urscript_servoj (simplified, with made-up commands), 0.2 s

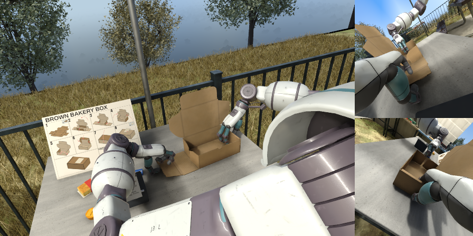R joints 75 37 -61 78 95 -69 -64, 746 -134 22, 0 2 -100, -3 100 2, 8, tips 22 68 149, 29 94 154, 6 99 154. L joints 59 41 -35 73 104 -79 -80, 721 258 20, -1 -29 -96, -2 96 -29, 23, tips 24 -28 133, 25 -89 135, 8 -54 93. Torso joints 490. Base. Camera -52 454 722, 82 -30 -49, -40 -91 -10
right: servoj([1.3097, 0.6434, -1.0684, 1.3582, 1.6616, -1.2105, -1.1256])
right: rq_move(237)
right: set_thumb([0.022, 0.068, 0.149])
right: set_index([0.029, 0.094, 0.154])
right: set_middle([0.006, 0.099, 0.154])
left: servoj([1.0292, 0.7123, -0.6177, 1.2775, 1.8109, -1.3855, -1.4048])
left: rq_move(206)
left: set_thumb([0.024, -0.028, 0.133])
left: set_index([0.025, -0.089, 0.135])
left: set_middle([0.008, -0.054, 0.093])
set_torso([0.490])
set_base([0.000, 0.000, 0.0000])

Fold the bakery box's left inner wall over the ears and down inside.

right: servoj([1.3099, 0.6394, -1.0786, 1.3549, 1.6462, -1.2084, -1.1222])
right: rq_move(255)
right: set_thumb([0.022, 0.072, 0.147])
right: set_index([0.030, 0.093, 0.154])
left: servoj([1.0277, 0.7057, -0.6181, 1.2634, 1.8048, -1.3815, -1.4181])
left: set_middle([0.008, -0.054, 0.092])
set_base([0.000, 0.000, -0.0005])
